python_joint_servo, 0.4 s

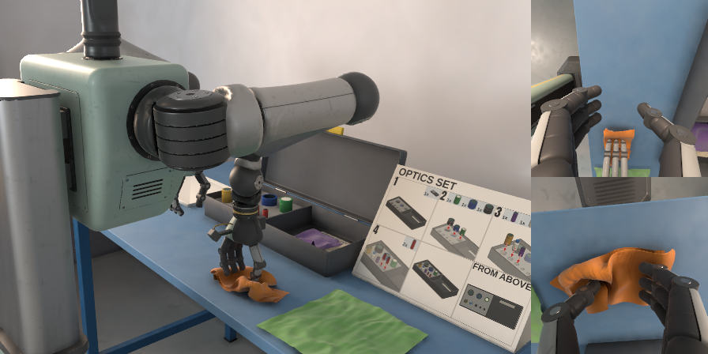R joints 96 10 -119 116 -62 -7 106, 372 -20 36, -1 1 -100, 6 100 1, 56, tips 0 -38 145, 23 36 147, 0 36 147, -23 36 147. L joints 110 49 -118 133 -72 2 -13, 386 222 136, -1 0 -100, 100 -8 -1, 52, tips 0 36 145, 23 -34 147, 0 -34 147, -23 -34 147. Torso joints 796. Base. Camera -415 -899 647, 66 69 -30, 72 -69 2
right.servo_j([1.670, 0.174, -2.074, 2.019, -1.077, -0.114, 1.852])
right.gripper.move(0.056)
right.move_thumb(0.000, -0.038, 0.145)
right.move_index(0.023, 0.036, 0.147)
right.move_middle(0.000, 0.036, 0.147)
right.move_ring(-0.023, 0.036, 0.147)
left.servo_j([1.922, 0.861, -2.053, 2.328, -1.261, 0.026, -0.234])
left.gripper.move(0.052)
left.move_thumb(0.000, 0.036, 0.145)
left.move_index(0.023, -0.034, 0.147)
left.move_middle(0.000, -0.034, 0.147)
left.move_ring(-0.023, -0.034, 0.147)
torso.move(0.796)
base.move(0.000, 0.000, 0.000)

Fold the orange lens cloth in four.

right.servo_j([1.733, 0.197, -2.015, 2.072, -1.122, -0.051, 1.887])
right.gripper.move(0.064)
right.move_thumb(0.000, -0.042, 0.145)
right.move_index(0.023, 0.040, 0.147)
right.move_middle(0.000, 0.039, 0.147)
right.move_ring(-0.023, 0.039, 0.147)
left.gripper.move(0.053)
left.move_middle(0.000, -0.035, 0.147)
